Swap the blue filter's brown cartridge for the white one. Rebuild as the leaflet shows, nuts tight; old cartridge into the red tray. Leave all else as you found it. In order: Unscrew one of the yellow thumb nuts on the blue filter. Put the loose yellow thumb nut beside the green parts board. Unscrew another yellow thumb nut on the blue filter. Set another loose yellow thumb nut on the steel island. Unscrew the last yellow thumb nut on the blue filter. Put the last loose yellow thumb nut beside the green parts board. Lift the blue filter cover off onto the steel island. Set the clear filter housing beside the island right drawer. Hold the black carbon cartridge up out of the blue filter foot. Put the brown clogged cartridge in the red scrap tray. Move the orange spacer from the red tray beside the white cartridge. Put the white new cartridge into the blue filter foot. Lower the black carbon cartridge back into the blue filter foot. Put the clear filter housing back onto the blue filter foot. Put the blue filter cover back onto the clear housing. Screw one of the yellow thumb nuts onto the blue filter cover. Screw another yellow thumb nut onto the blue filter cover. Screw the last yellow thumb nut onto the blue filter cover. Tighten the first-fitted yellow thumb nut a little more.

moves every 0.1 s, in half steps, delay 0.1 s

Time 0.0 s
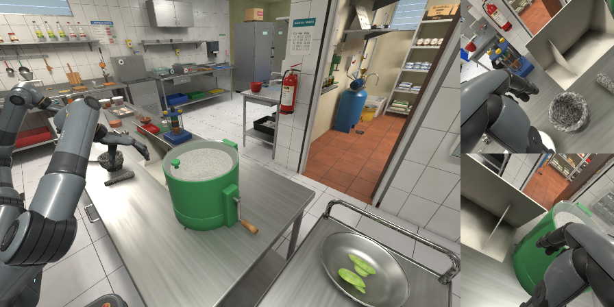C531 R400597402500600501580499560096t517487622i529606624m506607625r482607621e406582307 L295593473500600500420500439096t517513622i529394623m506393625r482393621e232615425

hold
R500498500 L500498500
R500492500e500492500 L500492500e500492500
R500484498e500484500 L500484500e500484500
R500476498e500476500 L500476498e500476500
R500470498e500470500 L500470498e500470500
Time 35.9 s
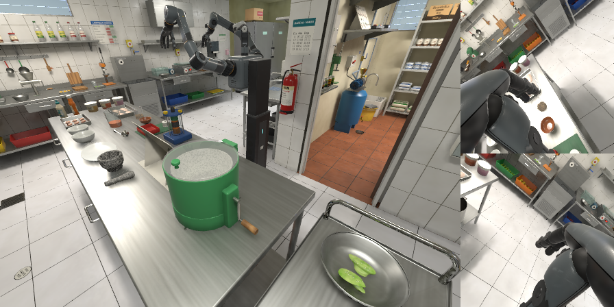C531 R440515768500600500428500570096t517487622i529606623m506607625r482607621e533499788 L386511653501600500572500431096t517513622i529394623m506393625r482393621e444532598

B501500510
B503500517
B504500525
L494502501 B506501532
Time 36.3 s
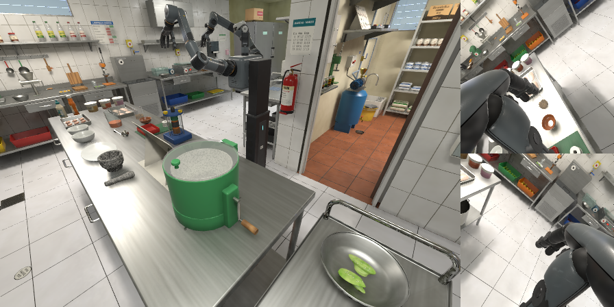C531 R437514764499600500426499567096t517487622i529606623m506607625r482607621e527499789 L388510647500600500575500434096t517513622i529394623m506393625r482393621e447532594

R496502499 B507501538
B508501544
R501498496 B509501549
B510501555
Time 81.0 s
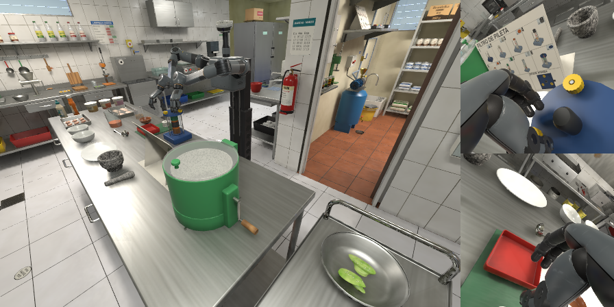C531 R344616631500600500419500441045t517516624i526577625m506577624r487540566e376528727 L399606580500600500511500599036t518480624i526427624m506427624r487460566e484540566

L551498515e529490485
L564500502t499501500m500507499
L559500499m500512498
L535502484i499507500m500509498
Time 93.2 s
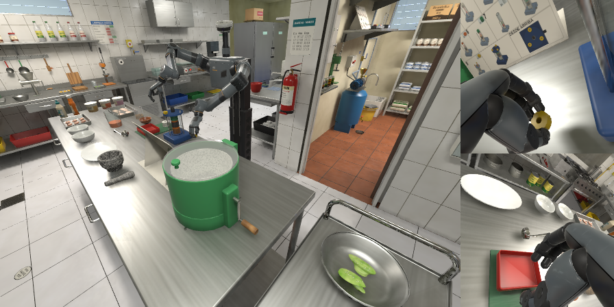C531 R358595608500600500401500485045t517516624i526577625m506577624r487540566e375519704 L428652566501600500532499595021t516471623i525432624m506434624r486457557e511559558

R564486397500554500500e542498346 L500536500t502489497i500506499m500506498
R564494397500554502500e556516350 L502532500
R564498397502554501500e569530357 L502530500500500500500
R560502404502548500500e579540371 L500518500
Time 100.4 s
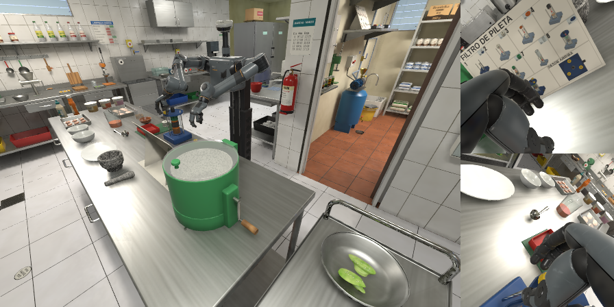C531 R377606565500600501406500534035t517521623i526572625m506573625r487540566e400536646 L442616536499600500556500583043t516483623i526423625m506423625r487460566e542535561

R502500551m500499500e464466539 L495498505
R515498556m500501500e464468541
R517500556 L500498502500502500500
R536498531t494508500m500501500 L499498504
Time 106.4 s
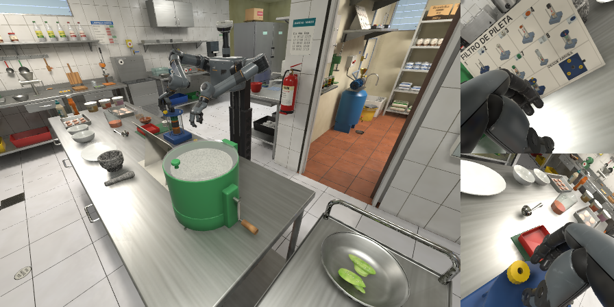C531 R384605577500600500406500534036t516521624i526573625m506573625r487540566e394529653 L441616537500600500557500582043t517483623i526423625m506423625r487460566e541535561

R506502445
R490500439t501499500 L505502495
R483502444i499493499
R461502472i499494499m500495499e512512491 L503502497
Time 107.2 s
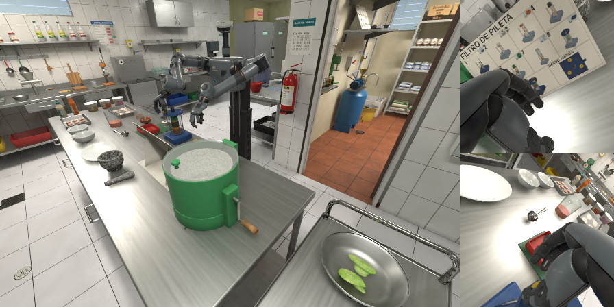C531 R377605569500600500406500533036t519520624i526572625m506572625r487540566e398534648 L442616536500600500557500582043t516483623i526423625m506423625r487460566e542535561

R515498558m500501500
R533498529t495508499 L497498505
R555498491t498506499e524492480
R539502462t500502500e537508463
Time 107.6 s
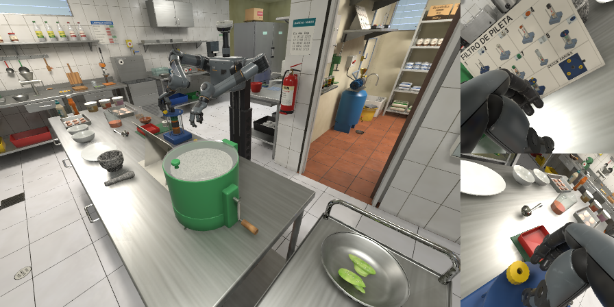C531 R383605577500600500406500534036t516520623i526573625m506573625r487540566e392529655 L441616537500600500557500582043t516483623i526423625m506423625r487460566e542535561

R506500447t501500500
R490500439 L505502495
R481502445i499492499
R461502472i499494499m500495499 L503502497
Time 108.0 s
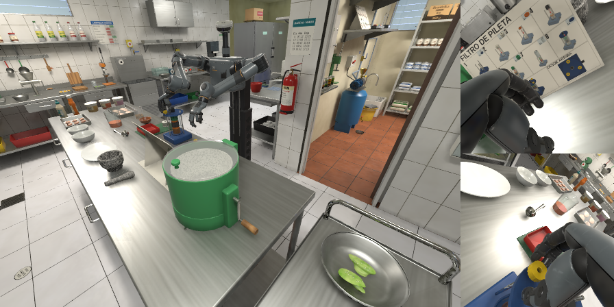C531 R382605566500600501406500535039t517521623i526573625m506579625r487540566e401534646 L441616537500600500557500582043t516483623i526423625m506423625r487460566e542535561

R444504507i500499500m500493499
R465500535i500501500
R501498549m500499500e465468537 L497496505
R514496558m500501500e466466539 L497496505
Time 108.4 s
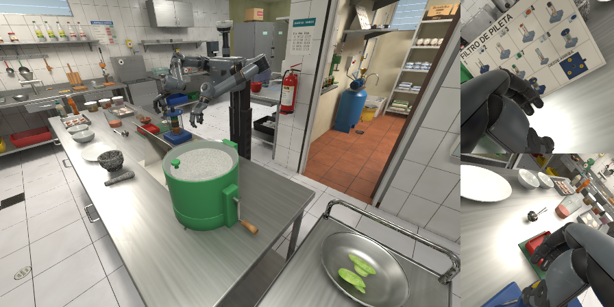C531 R377605570500600499406500533038t521518624i526573625m506572624r487540566e396532650 L442616536500600500556500583043t516483623i526423625m506423625r487460566e542535561

R518498560e470470538
R536498533t494508499e493484512 L499498504
R554500494t497507499e520498481
R537502463t500502500
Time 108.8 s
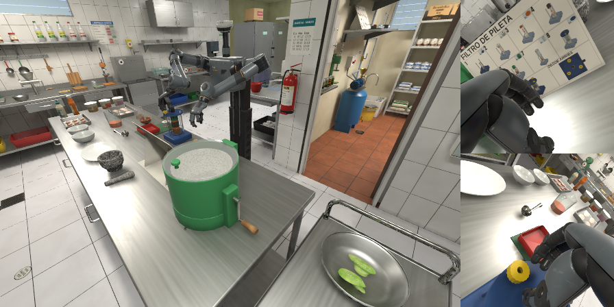C531 R385605577500600500406500534036t516521623i526573624m506573624r487540566e394528653 L441616537500600500557500582043t516483623i526423625m506423625r487460566e542535561

R506500445t501500500
R490500439 L503502495
R485502446i499493499
R479502472i500495500 L503500497
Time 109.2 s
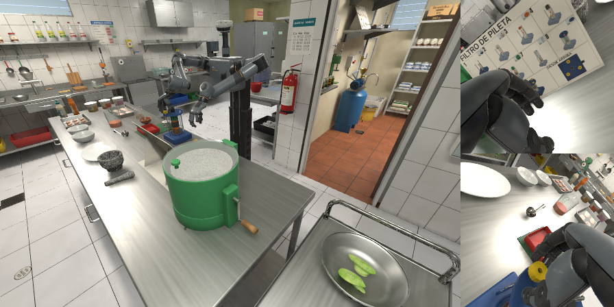C531 R383605567500600501406500535040t517521623i526575625m506580625r487540566e400533647 L441616537500600500557500582043t516483623i526423625m506423625r487460566e541535561

R475502506i500499500m500492499 L506500499
R487500532m500494499
R503498540i500501500m500499500 L499498504
R507498529 L495498503
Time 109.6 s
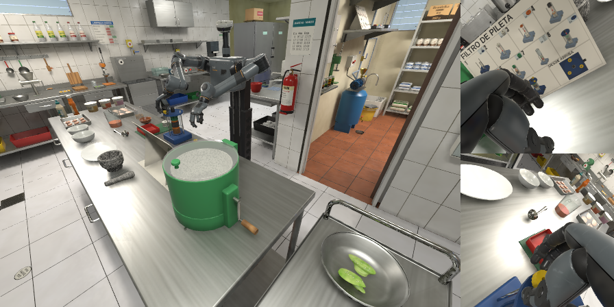C531 R381605570500600500406500534035t517521623i526573624m506571624r487540566e397533649 L442616536500600500557500582043t516483623i526423625m506423625r487460566e542535561

hold
Rm500501500
hold
hold
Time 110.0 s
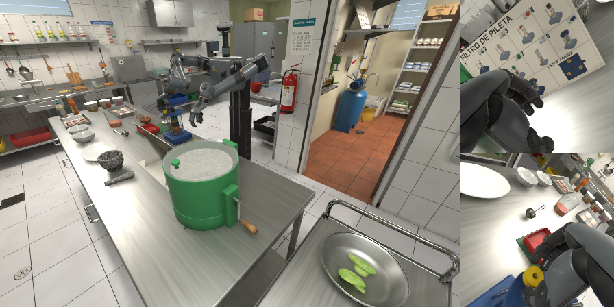C531 R381605571500600500406500534035t517521623i526573625m506573624r487540566e396532650 L442616536500600500557500582043t516483623i526423625m506423625r487460566e542535561

hold
Rt500504500i500495500m500495500
R500500500 L500500502
R502500500i500495500m500495500
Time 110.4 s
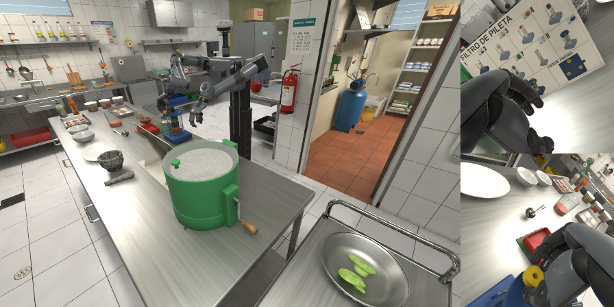C531 R381605571500600500406500534029t517524623i526569625m506569624r487540566e396532650 L441616536500600500557500582043t516483623i526423625m506423625r487460566e542535561

Rt500503500i500495500m500495500
Rt500503500i500495500m500495500
Rt500498500i500501500m500498500
Rt501506499i500497499m500498499r500500499
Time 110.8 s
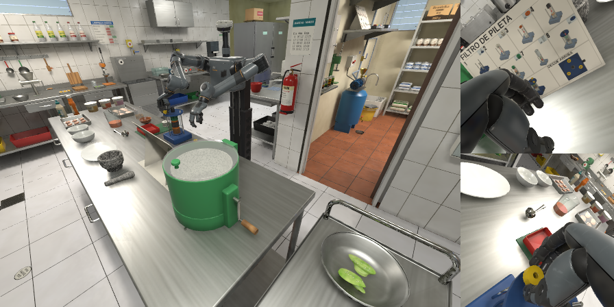C531 R381605571500600500406500534025t517525623i525567625m506566625r487540566e396532650 L442616536500600500557500582043t516483623i526423625m506423625r487460566e542535561

Rt501515497i499493498m500495498r500500497
R502498500m500495498
R500496500t501514497i499492498m500493498r500500497
R500492500i499491498r500500497e506488499
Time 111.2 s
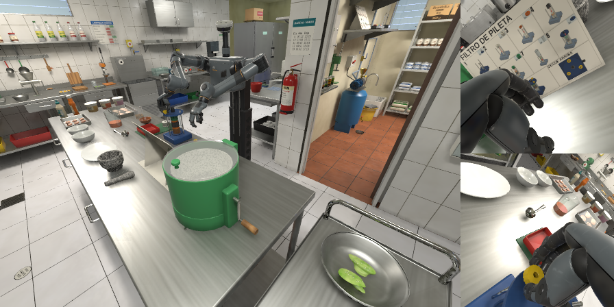C531 R381605571500600500406500534023t516527623i525567625m506565624r487540564e396532650 L442616536500600500557500582043t516483623i526423625m506423625r487460566e542535561

R500492500r500500497e504492499
R500494500m500493497r500500497e500496502
hold
Rr500501497
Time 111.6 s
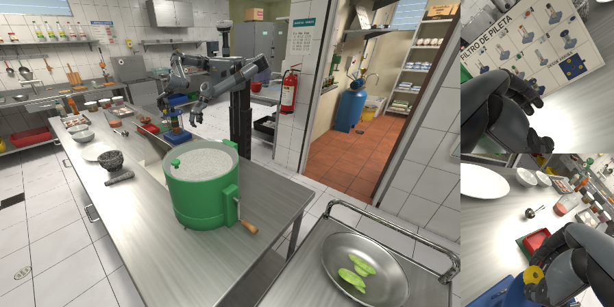C531 R381603571500600500406500534022t516527623i525566625m506565624r487540560e397531650 L442616536500600500557500582043t516483623i526423625m506423625r487460566e542535561

hold
hold
Rt502514496m500494498r500501499
hold
R502498500
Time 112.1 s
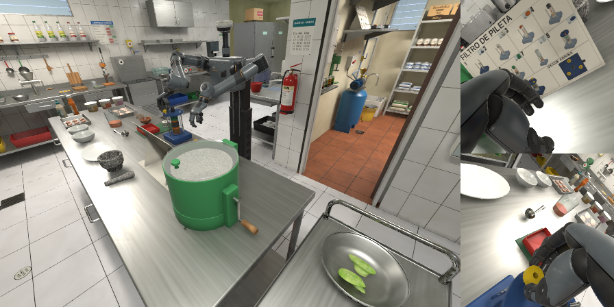C531 R381603571500600500406500534022t516526623i525566625m506564624r487542557e397530650 L442616536500600500557500582043t516483623i526423625m506423625r487460566e542535561

hold
hold
hold
R500482500 Lt500499500i500501500
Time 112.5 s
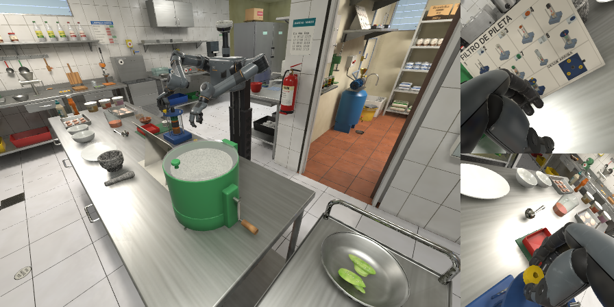C531 R381603571500600500406500534022t516527623i525566625m506565624r487542557e397530650 L441616536500600500557500582043t516483623i526423625m506423625r487460566e542535561

R500464500
R500452502500494500500
R496454509500488500500
R474468537500476500500
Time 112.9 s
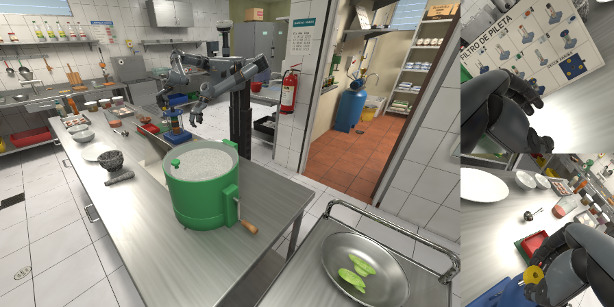C531 R382597571500600500405500532022t516527623i525566625m506565624r487542557e396527651 L442616536500600500557500582042t517483623i526424625m506423625r487460566e542535561

R452486567500462500500e439458590
R437498591500452498500t503515496m500493497r500501499e429460621
R433504602500448498500t503517495i499490497m500492497e433474637
R440524594500442498500t503519495i499489497m500491497e443496636
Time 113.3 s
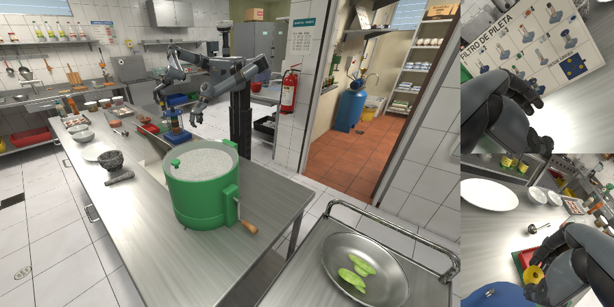C531 R373593583500600500400500506022t516527623i525566625m506565624r486542557e385519669 L442616536500600500557500582042t517482623i526424625m506423625r487460566e542535561

R453548579500438500500t502520494e457514623 L500496500
R474582547500440500500e470530583 L502480500
R490606519500444498500m500491496 L497462503e503478505
R497618505500446498500 L477452518500506500500
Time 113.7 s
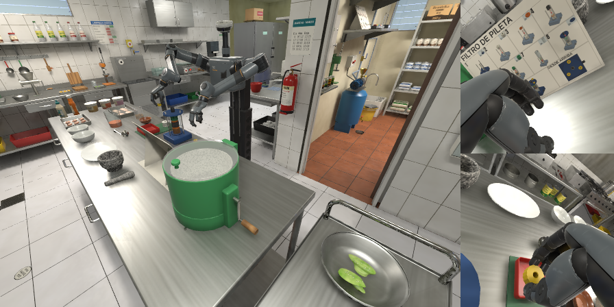C531 R362603600500600500408500462022t517527623i525566625m506564625r486543556e375521694 L441614537500600500557500582042t517482623i526424625m506423625r487460566e542534561

R498620500498446500500 L457444537500514500500
R498622500498448500500 L441440555500520500500
R499620502498448499500e489566496 L429436566500522500500
R500612500498452499500e493562489 L426444570500524498500
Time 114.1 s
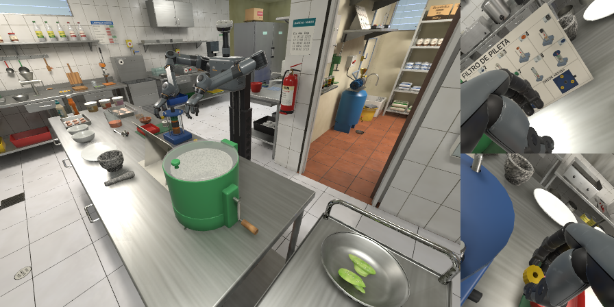C531 R362632600500600501434501425022t516527623i525566625m506564624r486543556e370538696 L431601546499600500566501576042t517482623i526424625m506423625r487460566e536529561

R500598498498460499500 L423454573500524500500
R500576498498472499500 L419470574500524500500e425482497
R500554498498484500500 L415486577500524500500
R500540498498494500500 L416494579500524500500
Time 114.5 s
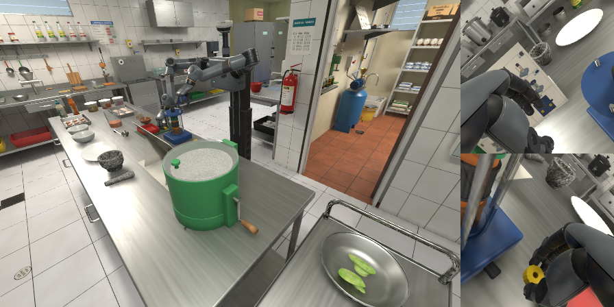C531 R362650601500600501456501410022t516527623i525566625m506564624r486543556e370547694 L416593560500600500577500564042t517482623i526424625m506423625r487460566e525526560

R500536498t503517495i499490497m500493497 L416498581500522502500
R500532498t502514497i499491498m500495498 L423498573500522502500e419498513
R500528498500500500500 L434502562500520500500
R502516500m500494498 L456510541500514502500
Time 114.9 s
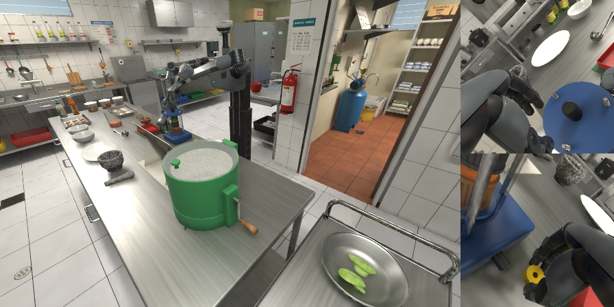C531 R362659601500600500459500409022t517527623i525566625m506564624r486543556e370556693 L396592579500600500588500548042t517482623i526424625m506423625r487460566e502526562

R500504500 L480518519500508502500
Rt502517495i499491497 L495514503500504502500
R500504500500500500500t502519495i499490497m500493497
Rt503521494i499489497m500492497
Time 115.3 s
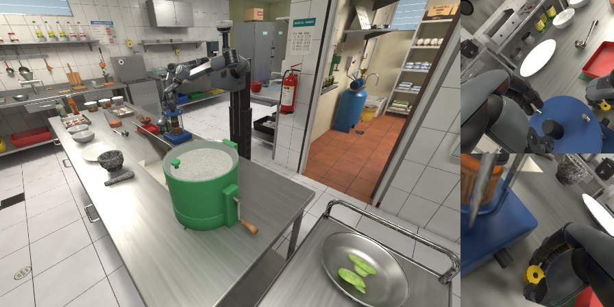C531 R362660600500600500459500409022t517526623i525565625m506564624r486543556e371556693 L392594583500600500590500543042t517482623i526424625m506423625r487460566e499528562

hold
hold
L500500500
L500508500
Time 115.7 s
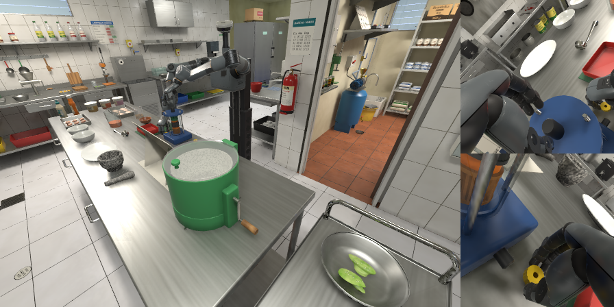C531 R362660600500600500459500409022t516527623i525566625m506564624r486543556e371557693 L392594583500600500590500543042t517482623i526424625m506423625r487460566e499528562

L500522498
L500534498
L500538498
L498536499
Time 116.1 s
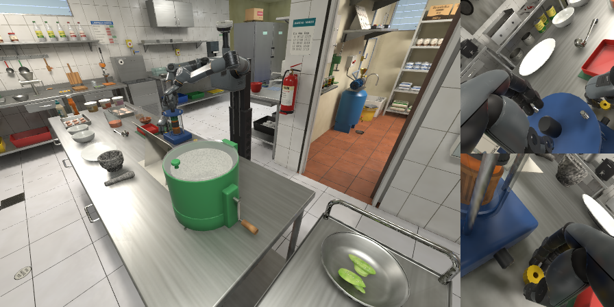C531 R362660600500600500459500409022t516527623i525566625m506564624r486543556e370557693 L392599583500600500590500543042t517482623i526424625m506423625r487460566e499530562

L500532500
L500520500
L500510500
hold
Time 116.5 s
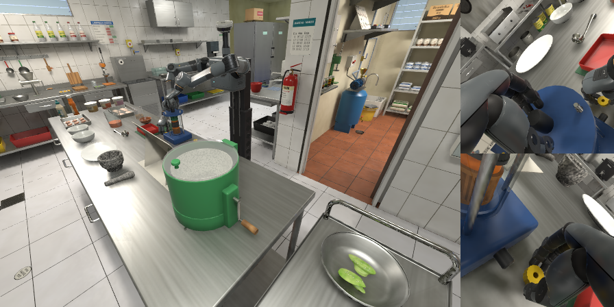C531 R362660600500600500459500409022t516527623i525566625m506564624r486543556e370557693 L392605583500600500590500543042t517482623i526424625m506423625r487460566e498534561

hold
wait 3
L497500497
hold
hold
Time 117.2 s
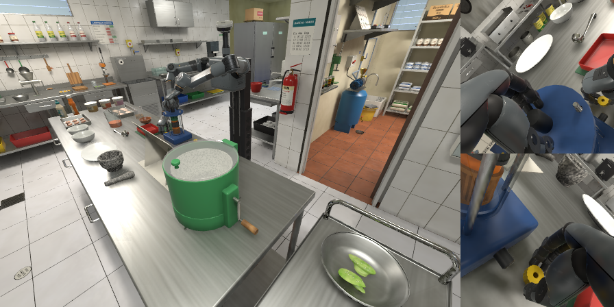C531 R362660600500600500459500409022t516527623i525566625m506564624r486543556e370557693 L392605582499600500590500543042t517482623i526424625m506423625r487460566e498534561

hold
R500502500t502510498i500494499m500496499 L500502500t500496500i500505500m500505500
Rt500499500i500499500m500499500
R500502500i500501500m500501500 L500502500t500496500i500505500m500505500
Rt500499500i500502500m500502500 Lt500496500i500505500m500505500
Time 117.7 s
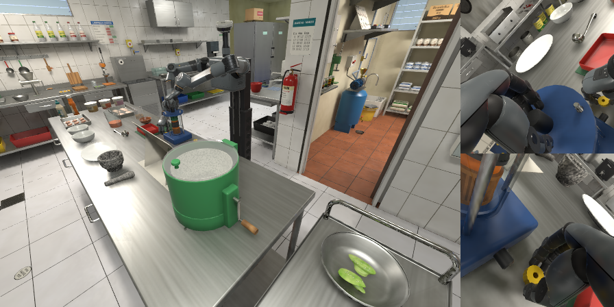C531 R362660600500600500459500409023t517526624i525566625m506564625r486543556e370557693 L392606582499600500590500543036t517480623i526428625m506427625r487460566e498534561

Rt500499500i500503500m500502500 Li500505500m500505500
R500498502t500498500i500503500m500503500 Lt500496500i500505500m500506500
R500484500t500492500i501508500m500510500r500498504 Lt500496500i500503500m500506500
R500470500i501508500m500510500r500497506 L500500500t500496500i500500499m500506500
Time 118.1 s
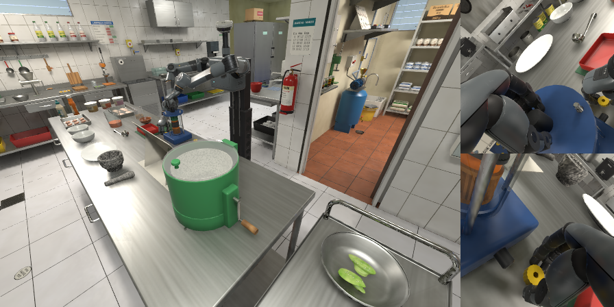C531 R362660600500600500459500409029t516523624i526570625m506568624r486543556e370556694 L392606582500600500590500543025t517475623i525433625m506434625r487460566e498534561

R499454502r500498508 Lt500499500i500499500m500501500
R497442507500502500500 Lt501491498i499506499m500505498r500500499
R485432526500514500500r500500504e498436527 Lt502482495i499511498m500509496r500500497
R472428549500524500500e499434548 Lt502484495e499492502
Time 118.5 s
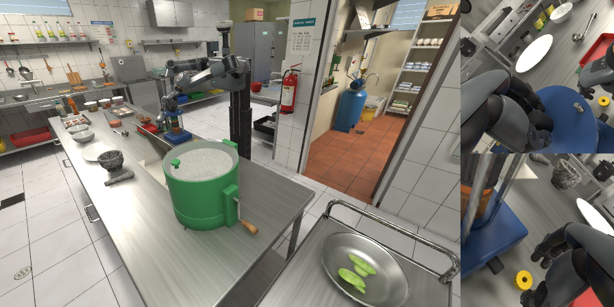C531 R361651601500600500459500409044t516517624i526577625m506577625r487540564e370549696 L391606582499600500590500543022t517474623i525434625m506436625r487460566e498534561

R465426563502530500500r500500502 Lt502481494m500509496r500500497
R463424570502534500500 L500498502i499510497r500500497
R461424573502536500500 L500488502m500509496r500500497
R461426571502534500500 L500478500t502481494r500500497
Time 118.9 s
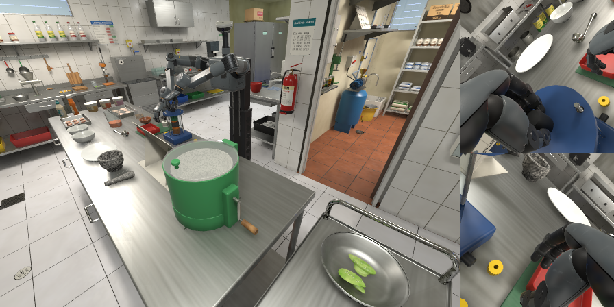C531 R353633615500600499437500422045t516516624i526577625m506577625r487540567e371533712 L392606582500600500590500543020t517472623i525435625m506437625r487460562e498533561

R465432563502530500500 L500464500t502480494i499511497m500510496r500500497
R472440556502528500500 L500456502t502479493i499512496m500511495
R477454542502522500500e515492546 L502454500t503476492i499513496m500512495r500499498
R484470528502514500500e510500533 L502460500t503474491i499514495m500513494
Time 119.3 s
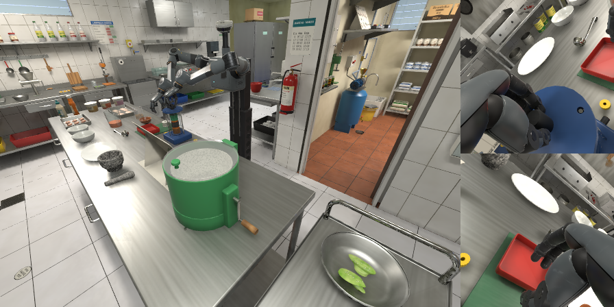C531 R346619628501600499422500438045t516516624i526577625m506577625r487540567e375528725 L392598582500600500590500543019t517472623i525435625m506437625r487460558e499529562

R491486514e505498513 L500478500r500499499
Re502494500 Lm500512494r500499499
L500498498r500499499
hold
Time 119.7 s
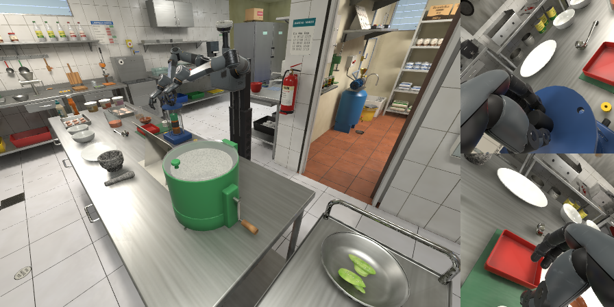C531 R345616631501600500419501441045t516516624i526577625m506577625r487540567e376528727 L392594582500600500590500543019t516472623i525436624m506437624r487458557e499528562

hold
hold
L501498504
hold
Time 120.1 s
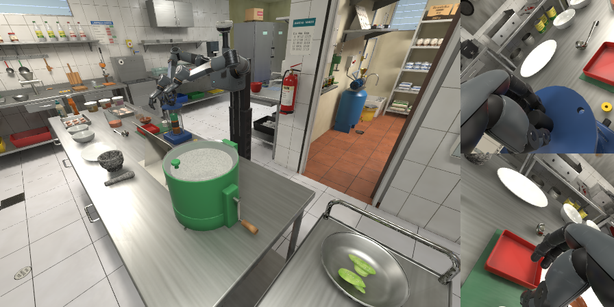C531 R345616631501600500419501441045t516516624i526577625m506577625r487540567e376528727 L392594582500600500590500543019t516472623i525436624m506438624r486458557e499528562

L502498501
hold
hold
hold
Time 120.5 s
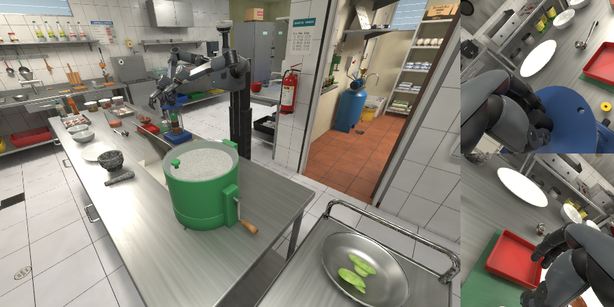C531 R345616631501600500419501441045t516516624i526577625m506577625r487540567e376528727 L392594583500600500590500543019t516472623i525436624m506438624r486458557e500528562

Rt501495500i501505499m500505500 L509492486500498500500
Rt501490500i501511499m500511500 L523488466500494500500
Rt500485500i501515500m500515500 L543490439500488500500
Rt500483500i502517500m500517500 L559496417500484500500e565494489
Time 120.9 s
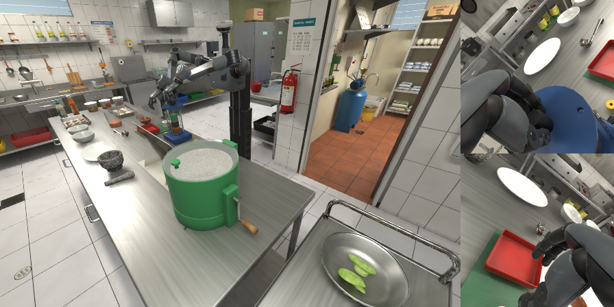C531 R344616631501600500419501441064t517507624i527588625m506587625r487540567e376528727 L396593575500600500588500548019t516472623i525436624m506438624r486458557e506527561

Rt500482499i501513501m500517500 L568498404500484500500e574494491
Ri501508500m500512500 L571502399500484500500e575498495
Ri501506499 L570520402500482500500e567506497
R500496502 L565540407500480498500
